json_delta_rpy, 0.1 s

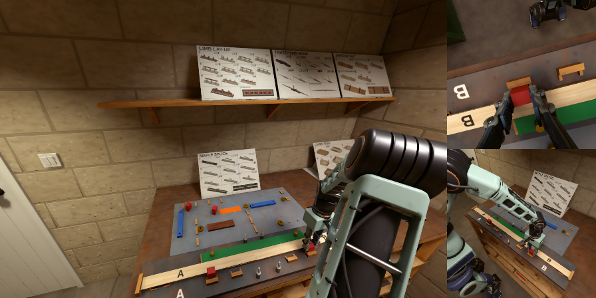R 344 -349 64, 0 1 -100, 0 100 1, 29. Base. Camera 10 114 691, 90 -21 -39, -23 -97 0

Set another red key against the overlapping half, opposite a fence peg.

{"arm": {"grip": 0.33}}
